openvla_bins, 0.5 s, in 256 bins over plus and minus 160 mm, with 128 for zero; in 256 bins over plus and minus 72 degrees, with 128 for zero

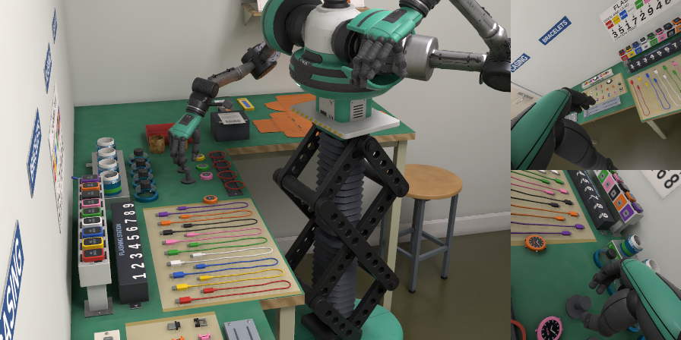R -200 -30 2004, -1 92 40, -60 32 -74, 36, tips 15 21 125, 24 73 126, 6 72 126, -10 40 66, -21 40 59. L 246 -187 1338, 0 92 40, 88 -18 44, 96, tips 15 12 123, 21 -106 124, 4 -106 125, -13 -107 122, -28 -104 102. Base. Camera 1634, 0 -92 -39

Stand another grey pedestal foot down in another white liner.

129 145 135 128 128 128 96 128 128 128 128 128 128 128 128 128 128 128 128 128 128 128 128 128 128 128 128 128 255 128 128 128 128 128 128 128 128 128 128 128 128 128 128 128 128 128 128
